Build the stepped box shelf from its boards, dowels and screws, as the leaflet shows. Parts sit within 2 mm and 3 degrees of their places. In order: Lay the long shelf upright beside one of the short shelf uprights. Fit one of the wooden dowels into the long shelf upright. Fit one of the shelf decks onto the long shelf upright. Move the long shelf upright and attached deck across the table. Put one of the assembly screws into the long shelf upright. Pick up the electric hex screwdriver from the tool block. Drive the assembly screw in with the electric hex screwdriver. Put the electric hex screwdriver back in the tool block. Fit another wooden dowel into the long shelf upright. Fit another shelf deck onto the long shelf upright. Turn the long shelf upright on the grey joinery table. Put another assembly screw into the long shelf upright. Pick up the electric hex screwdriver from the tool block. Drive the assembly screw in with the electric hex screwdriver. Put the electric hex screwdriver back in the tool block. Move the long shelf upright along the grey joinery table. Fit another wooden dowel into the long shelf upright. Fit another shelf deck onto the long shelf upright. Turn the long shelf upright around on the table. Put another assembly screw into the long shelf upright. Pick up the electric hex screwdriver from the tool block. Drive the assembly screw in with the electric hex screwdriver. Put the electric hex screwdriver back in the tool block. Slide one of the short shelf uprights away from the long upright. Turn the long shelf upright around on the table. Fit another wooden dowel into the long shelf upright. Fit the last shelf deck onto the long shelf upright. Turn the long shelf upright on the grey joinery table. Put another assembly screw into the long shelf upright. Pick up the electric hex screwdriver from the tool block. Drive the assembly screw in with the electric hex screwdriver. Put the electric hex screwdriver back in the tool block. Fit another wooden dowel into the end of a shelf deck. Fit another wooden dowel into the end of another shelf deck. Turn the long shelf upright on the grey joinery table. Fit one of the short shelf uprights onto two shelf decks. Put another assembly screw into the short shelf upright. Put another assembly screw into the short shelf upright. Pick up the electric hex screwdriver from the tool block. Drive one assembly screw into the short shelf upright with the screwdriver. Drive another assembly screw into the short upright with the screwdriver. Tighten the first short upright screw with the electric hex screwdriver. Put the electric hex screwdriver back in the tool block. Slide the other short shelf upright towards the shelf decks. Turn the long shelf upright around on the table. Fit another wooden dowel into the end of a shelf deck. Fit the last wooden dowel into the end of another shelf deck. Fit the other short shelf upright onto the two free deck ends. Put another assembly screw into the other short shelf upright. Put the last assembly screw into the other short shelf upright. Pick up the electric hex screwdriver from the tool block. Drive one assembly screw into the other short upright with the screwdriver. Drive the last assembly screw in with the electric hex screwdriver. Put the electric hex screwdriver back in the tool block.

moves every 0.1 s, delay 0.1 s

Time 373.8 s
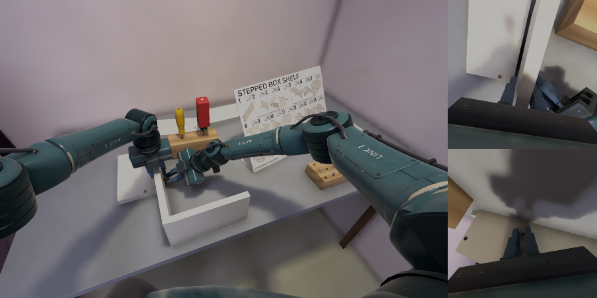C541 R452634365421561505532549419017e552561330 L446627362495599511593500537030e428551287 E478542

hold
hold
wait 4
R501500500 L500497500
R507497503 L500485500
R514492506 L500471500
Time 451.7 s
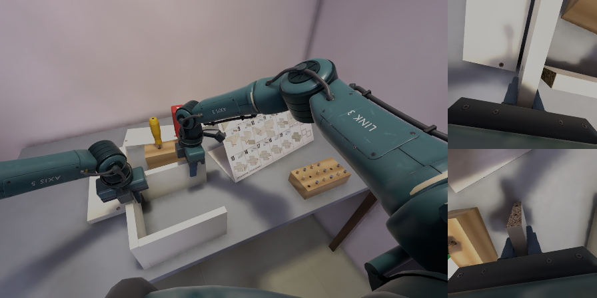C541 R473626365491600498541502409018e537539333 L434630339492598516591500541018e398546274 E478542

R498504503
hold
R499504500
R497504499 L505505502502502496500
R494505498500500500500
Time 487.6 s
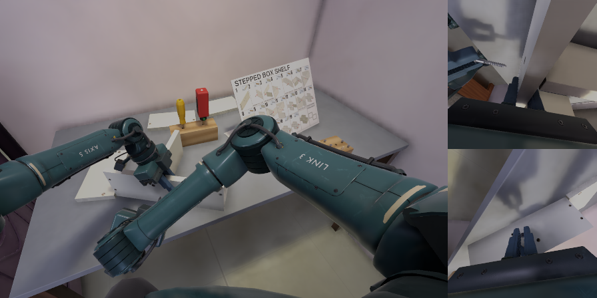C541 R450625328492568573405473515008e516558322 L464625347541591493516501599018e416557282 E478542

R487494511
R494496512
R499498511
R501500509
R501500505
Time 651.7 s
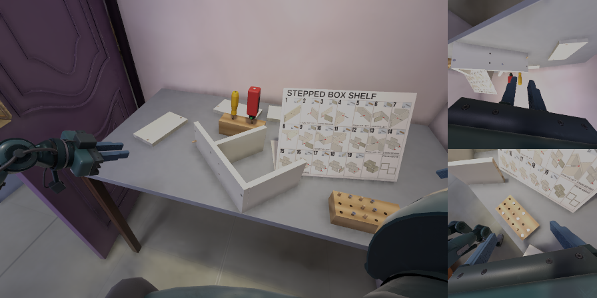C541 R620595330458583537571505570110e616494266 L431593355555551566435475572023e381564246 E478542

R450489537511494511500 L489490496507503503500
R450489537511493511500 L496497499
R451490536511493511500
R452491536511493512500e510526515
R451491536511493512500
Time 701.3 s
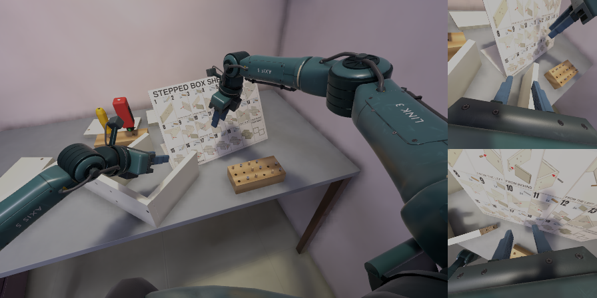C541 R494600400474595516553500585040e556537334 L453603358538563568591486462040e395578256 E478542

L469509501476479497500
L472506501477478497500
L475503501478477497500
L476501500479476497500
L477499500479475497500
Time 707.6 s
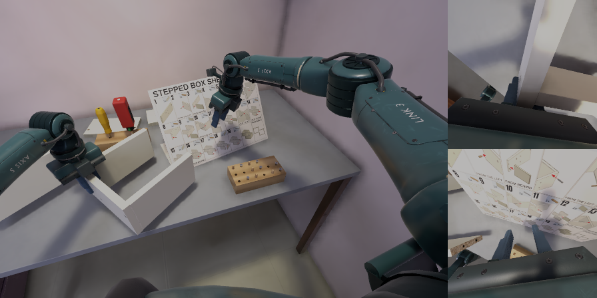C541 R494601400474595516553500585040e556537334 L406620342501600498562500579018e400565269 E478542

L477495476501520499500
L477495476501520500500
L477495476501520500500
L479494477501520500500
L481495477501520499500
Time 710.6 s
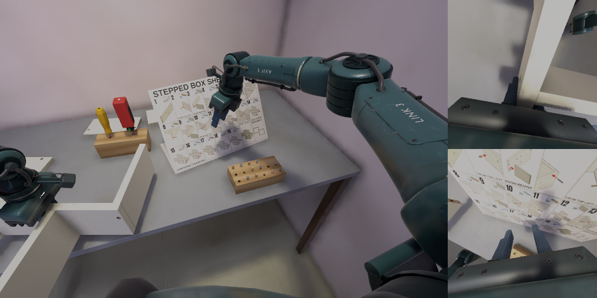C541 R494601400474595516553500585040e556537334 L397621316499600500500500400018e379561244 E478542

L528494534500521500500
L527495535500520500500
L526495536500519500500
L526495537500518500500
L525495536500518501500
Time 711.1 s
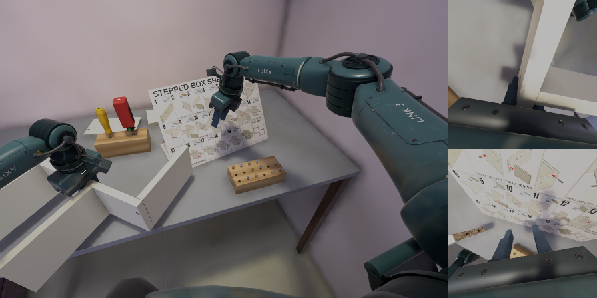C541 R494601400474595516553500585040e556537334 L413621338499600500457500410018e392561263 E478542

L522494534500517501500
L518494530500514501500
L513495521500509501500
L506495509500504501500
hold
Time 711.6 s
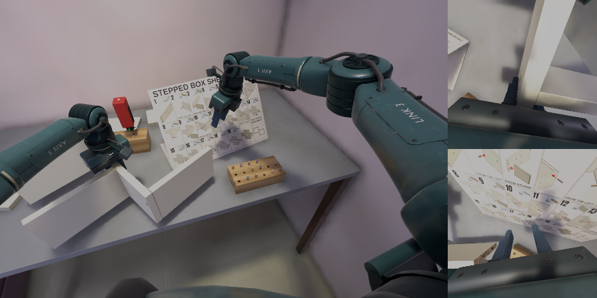C541 R494601400474595516553500585040e556537334 L423621353500600501434501425018e410558278 E478542

hold
L500495499500500502500
hold
L500495499499501501500
hold
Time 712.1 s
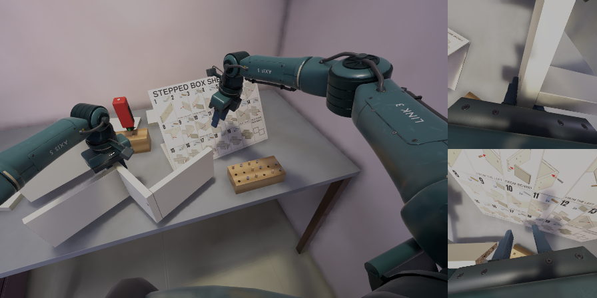C541 R494601400474595516553500585040e556537334 L422621353498600502434500425018e410558278 E478542

L500495499499500501500
L500499499
L500509499
L500516499
L501514499
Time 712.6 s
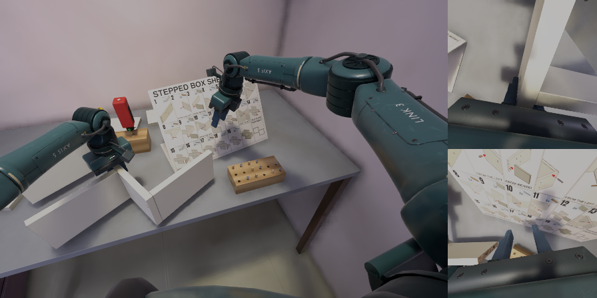C541 R494601400474595516553500585040e556537334 L422625353499600501434500425018e411559279 E478542

L501509499
L500506499
L499503499
L500499500
hold
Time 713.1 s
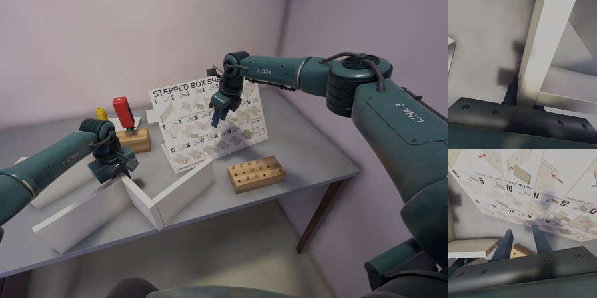C541 R494601400474595516553500585040e556537334 L422631353498600501434499425018e414562279 E478542

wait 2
L501496499
L501499499500500500522
L501500499
L500501499
hold
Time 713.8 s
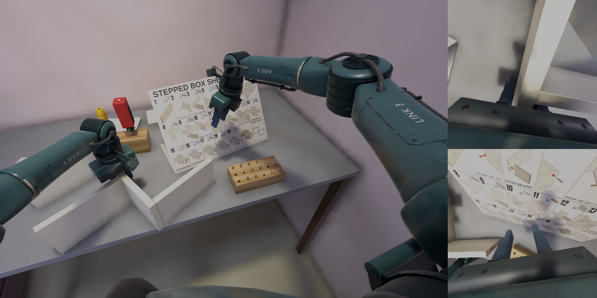C541 R494600400474595516553500585040e556537334 L422630354498600501434500425033e414562280 E478542

hold
hold
L500498499
L500484500
L500466500
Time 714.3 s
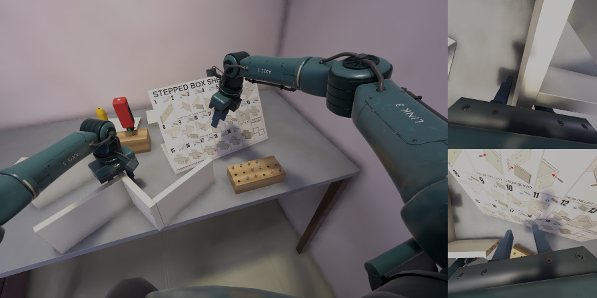C541 R494601400474595516553500585040e556537334 L422630353498600501434499425040e414562279 E478542

L500450500
L499444500
L500451500
L500464500
L500481500
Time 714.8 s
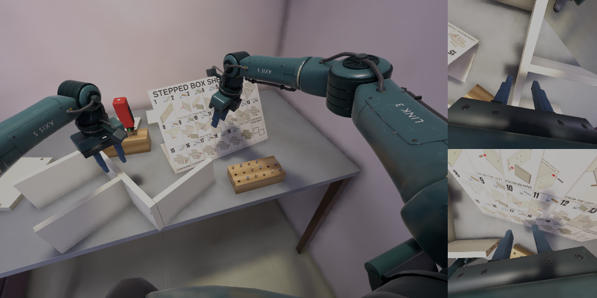C541 R494600400474595516553500585040e556537334 L422605353498600501434499425040e408551279 E478542

hold
L500500500
hold
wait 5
R493486495499499507500
R485470489498498514500
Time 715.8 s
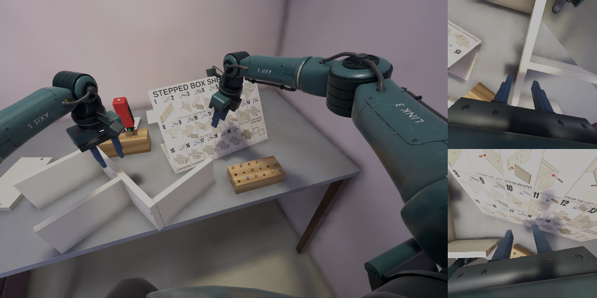C541 R493600400473595516553501585040e556537334 L422602353498600501434499425040e407549279 E478542

R479456482498497521500
R473450477497497527500
R470449475496496531500
R470453475496495531500
R475465479496496526500
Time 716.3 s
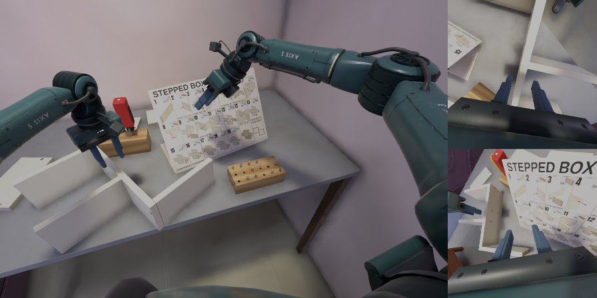C541 R482578390437577509543525587040e570536332 L422602353498600501434499425040e407549280 E478542

R482477485497497520500
R490489492498499511500
hold
R499499499
hold
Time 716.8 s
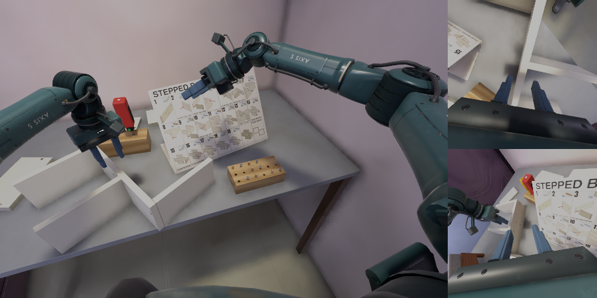C541 R474567383417556503530539587040e575541331 L422602353498600501434499425040e407549279 E478542

hold
B501498504
B502494512
B503488521
B505484528
B507480535
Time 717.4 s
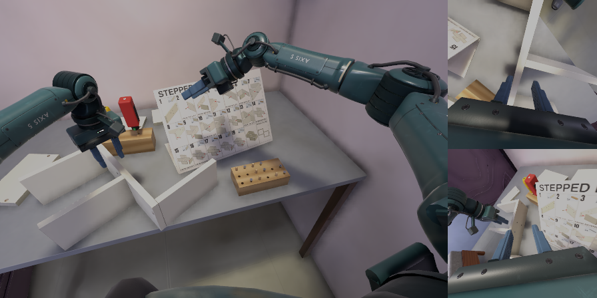C541 R474567383417556503530539587040e575541331 L422602353498600501434499425040e408549280 E478542

L500500500 B508476543
B509472549
B510469554
B512467559
B513466562
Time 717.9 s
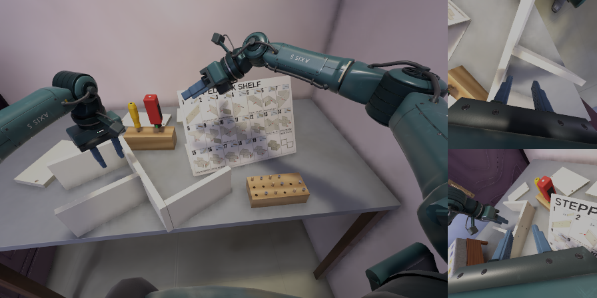C541 R474567383417556503530539587040e576541328 L422602353498600501434499425040e407549280 E478542

B513464564
B513463566
B513463566
B513465564
B512466562
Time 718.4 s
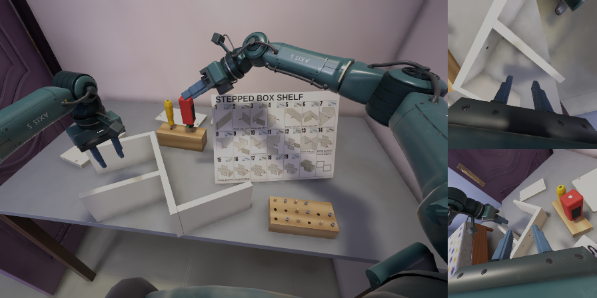C541 R474567383417556503530540587040e575541331 L422602353498600501434499425040e407549279 E478542

B512467560
B511469556
B509472550
B508475544
B507479537
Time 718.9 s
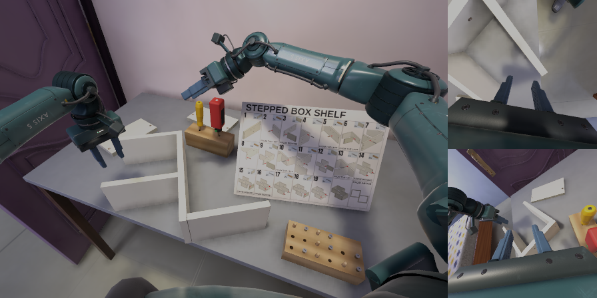C541 R474567383417556503530540587040e576541328 L422602353498600501434499425040e407549280 E478542

B506483530
B504488522
B502493513
B501497505
hold
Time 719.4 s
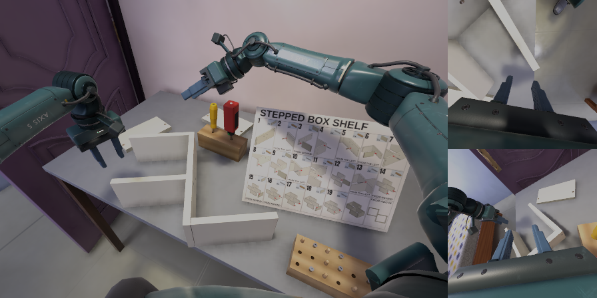C541 R474567383417556503530540587040e575541330 L422602353498600501434499425040e407549279 E478542

hold
hold
hold
L514496493499497498483
L529492485498494495500
L541489478498492493500
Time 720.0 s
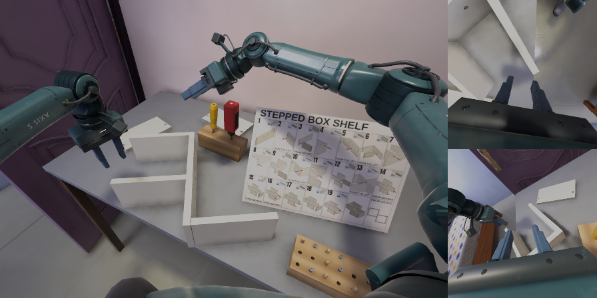C541 R474567383417556503530539587040e575541330 L424601352499600500435500424037e407549279 E478542

L549489473498491492500
L554491471497490491500
L555492472497489490500
L556494473497489489500
L557495473497489489500
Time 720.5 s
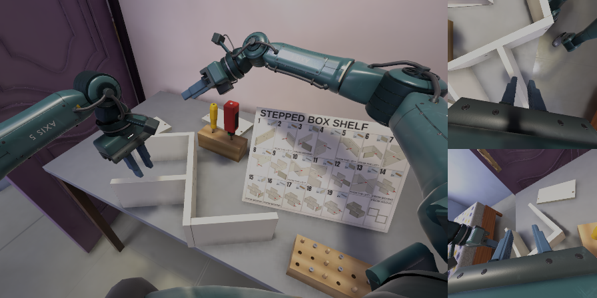C541 R474567383417556503530540587040e575541331 L450596339514599498450505413023e404553277 E478542

L557498473497490490500
L556500473497490490500
L556503474497489489500
L556504475497489489500e516523500
L556507476497489490500
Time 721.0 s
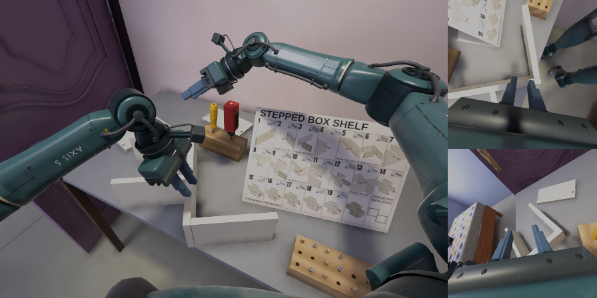C541 R474567383417556503530539587040e575541331 L484596323535594499472509404023e409562277 E478542

L556509477497489490500
L555512477498489490500
L554514477498489489500
L554515478497489489500
L554517479497489490500
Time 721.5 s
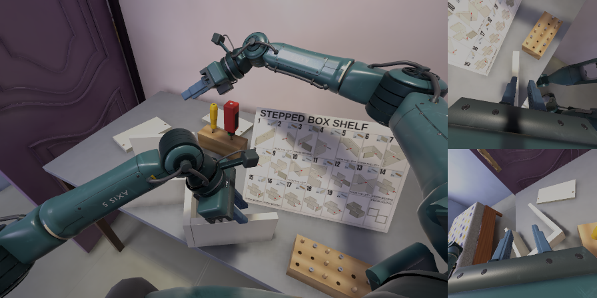C541 R474567383417556503530539587040e575541331 L514602310552586503494508400023e420574277 E478542

L553520479498489490500
L552523479498489490500e530530486
L550524481498489490500e532530482
L547525483498490491500
L538521486499492493500
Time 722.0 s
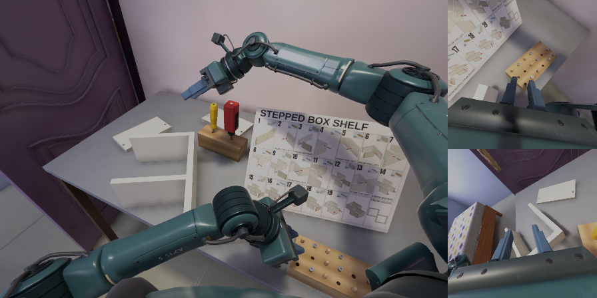C541 R474567383417556503530539587040e575541331 L543614300565575512515502401023e436589271 E478542

L527516490499494495500
L514509495
L503504499500499499500
L499501500
hold
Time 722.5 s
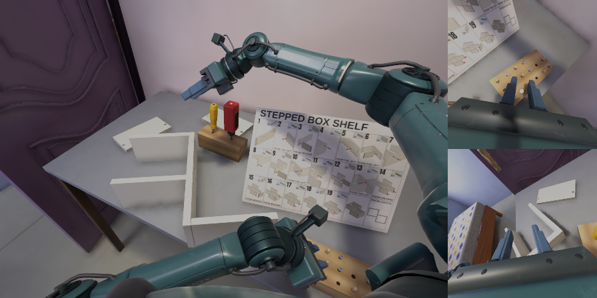C541 R474567383417556503530539587040e575541331 L552619296569571515522500403023e445595265 E478542

hold
hold
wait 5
L500509497
L500518494500501501500
L500519495
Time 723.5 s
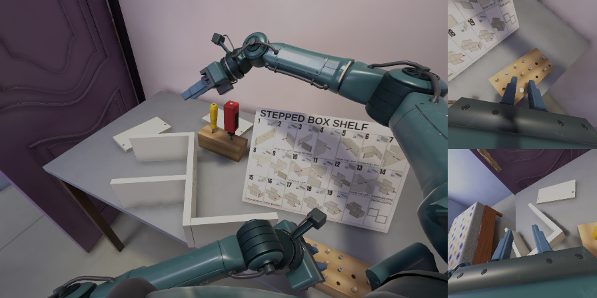C541 R474567383417556503530539587040e575541331 L552622295569571515522500402023e444596264 E478542

L500516498
L500514499
L500512499
L500507500
L500502500501500500500
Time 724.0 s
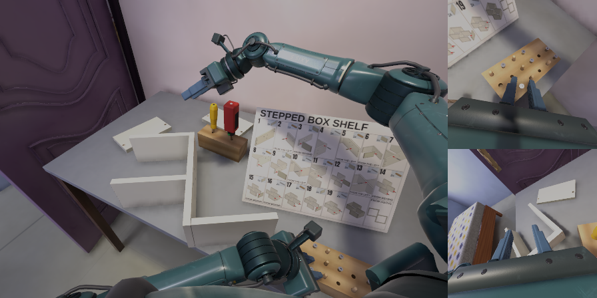C541 R474567383417556503530539587040e575541331 L552630294568572515521500402023e444598262 E478542

L500500500
hold
L500500500500500500477
hold
hold
hold
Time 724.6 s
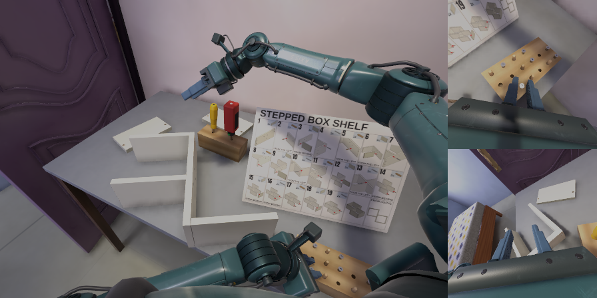C541 R474567383417556503530539587040e575541331 L552630294568572515521500402017e444598262 E478542

hold
hold
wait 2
L500489500
L500478500
L500473500
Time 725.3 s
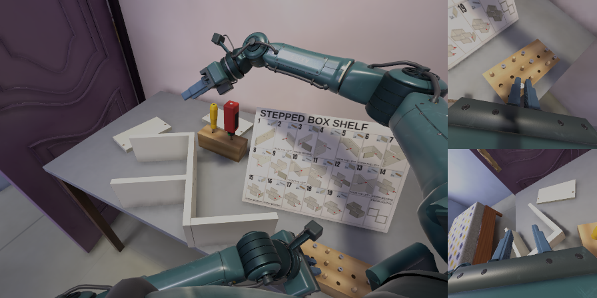C541 R474567383417556503530539587040e575541331 L552627294568571515521501402008e444598262 E478542

L500473500
L500472501
L500474500
L501484500
hold
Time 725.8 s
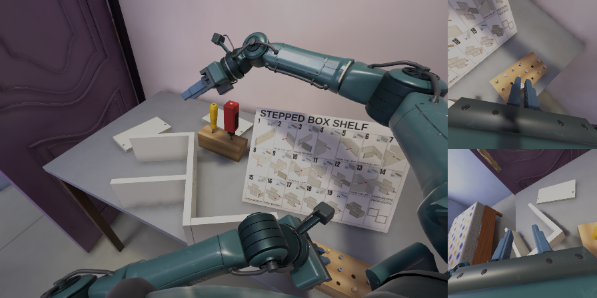C541 R474567383417556503530539587040e575541331 L552614294568572515521501402008e445594267 E478542

L500500500
hold
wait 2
L492488502500500498500
L482474504501499497500
L474462506501497496500
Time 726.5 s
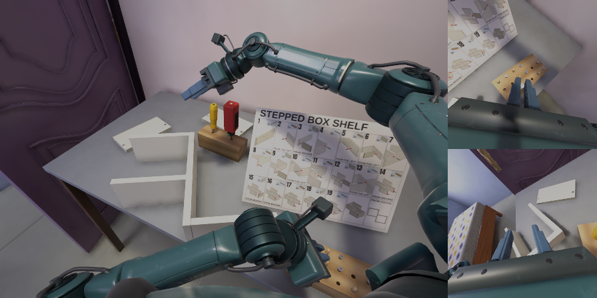C541 R474567383417556503530540587040e575541331 L551611294569571516522500402008e444593267 E478542

L469455507502497495500
L466452507502497494500
L466452507502497493500
L465452506502496493500e475493500
L464452505503496493500e476493499
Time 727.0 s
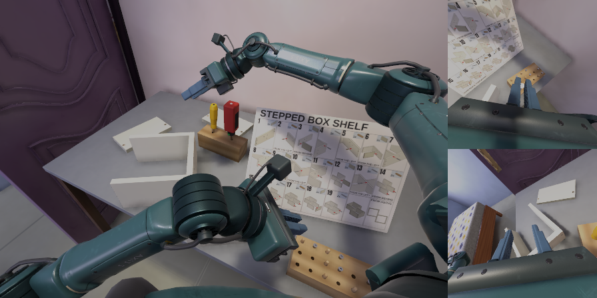C541 R474567383417556503530539587040e575541331 L533584298575562523528501404008e430589269 E478542

L464453504503496492500
L463453504503496491500
L462454504503496490500
L461454503504496490500
L460455503504495489500
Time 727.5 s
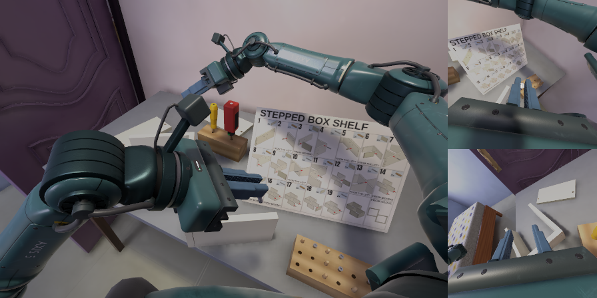C541 R474567383417556503530539587040e575541331 L512559300582547532535502407008e416584267 E478542

L459456503504495489500
L458456504504494488500
L457457506504494487500
L457458508505494486500e485502485
L456458510505493486500e489503487
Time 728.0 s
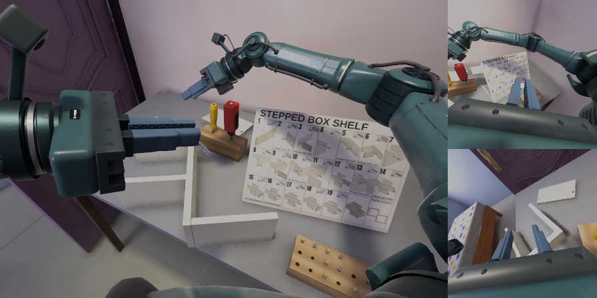C541 R474567383417556503530539587040e575541331 L492537301586529543544500410008e403581261 E478542

L457458514505493486500
L459460517505494486500
L467468516504495488500
L477477513503496492500
L488487507
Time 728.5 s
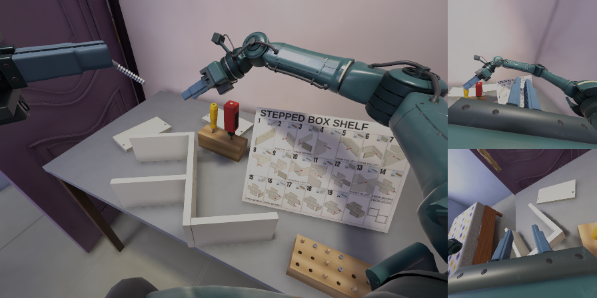C541 R474567383417556503530539587040e575541331 L469515309584502554554496416008e399581256 E478542

L496496502500499498500
hold
L501500500500500500500
hold
R499500498499501499500 L500502501499500500500
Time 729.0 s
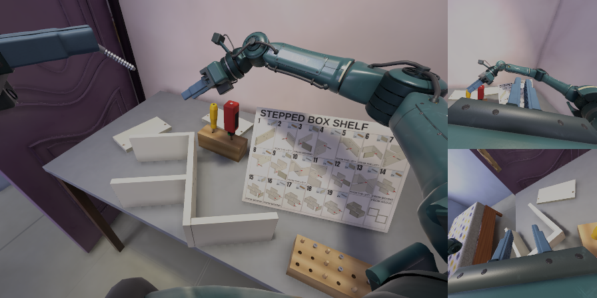C541 R474567383417556503530539587040e575541331 L468513310583500555555495417008e398581257 E478542

R497503488496504494500 L499509503493497497500
R495506477491508489500 L499518506485494494500
R497511466487512483500 L497527507478491492500
R502516461484515479500 L495534509474490491500
R507520461483517477500 L494538509472489490500
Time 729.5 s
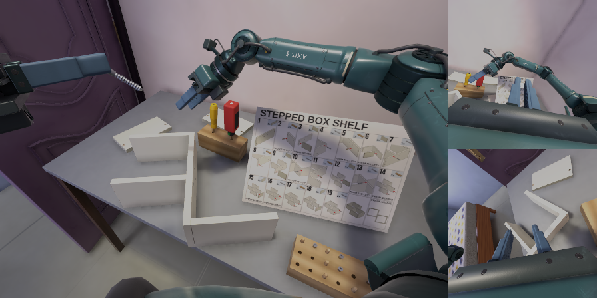C541 R473571372430572504549544575040e576534330 L467522313578507563562470427008e398583253 E478542

R511523462483517477500 L495539508471489489500e504513488
R513526463483516477500 L494540507471488489500
R514528464482516477500 L494541507471488489500
R511530464482517477500 L493542506471489489500
R506532463483516477500e468495505 L493542506471489489500
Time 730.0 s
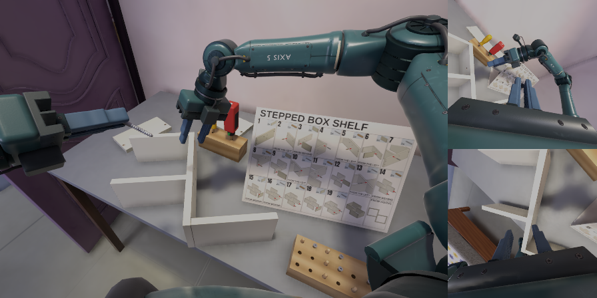C541 R479585352467594494585533541040e569524331 L463544317567528569562428469008e399590246 E478542

R500533462483516477500 L493543505471489490500
R494531463483515478500 L493544505472489490500
R490526469487512482500 L493545504472489489500
R489519477491509487500 L494547503471489489500
R493510487495505493500 L495548503471489489500
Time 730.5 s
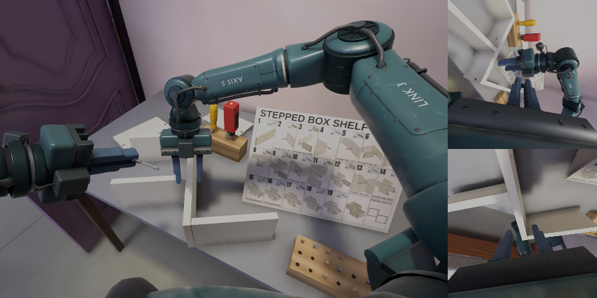C541 R478600334498596473599506512040e550525333 L460565319561548563548414519008e402595241 E478542

L495548503472488489500
L496549503472488489500e512511495
L496550503471489490500e513510497
L497551503471489490500
L497552503472489489500
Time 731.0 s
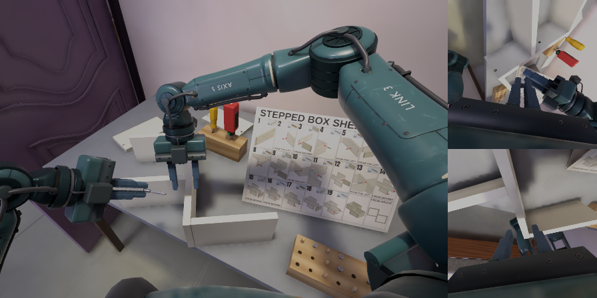C541 R476602331503595469600500508040e545527333 L457594321562566543518435574008e407600238 E478542

L497553503472489489500
L498551503473489490500
L500542502478491492500
L500531501485494494500
L499516501492497497500
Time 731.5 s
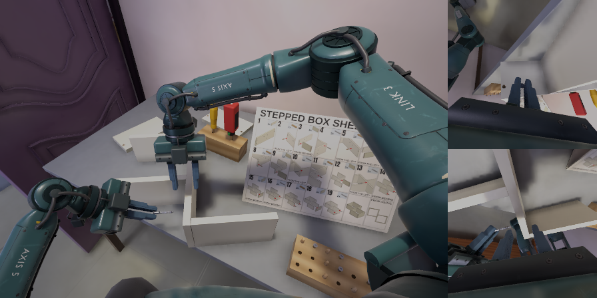C541 R476602331503595469600500508040e545527333 L456620322568569522494475597008e413603238 E478542

hold
hold
hold
L500500500
hold
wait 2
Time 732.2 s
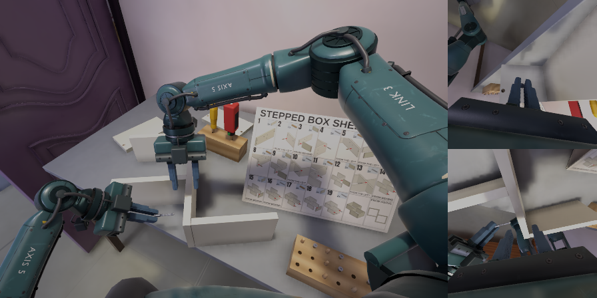C541 R476602331503595469600500508040e545527333 L456623322569569520492480598008e414603239 E478542

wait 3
R499511499499499500500
R499522498499499501500
R500530498
R501532499
R500534500
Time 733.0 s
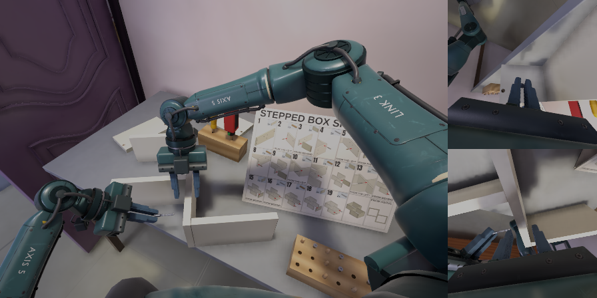C541 R476612331502595468600501509040e544532333 L456623322569569521492480598008e414604239 E478542

R500533500
R500529500
R500522500
R500512500
R500504500500500500500
